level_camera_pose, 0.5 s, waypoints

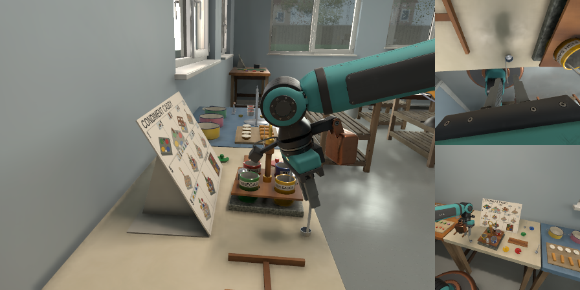R 205 309 587, 34 94 3, -11 1 99, 24. Camera 408, 0 31 95, 100 -1 0
R551577397534594503489501599024

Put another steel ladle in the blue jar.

R551581397534594503489501599024
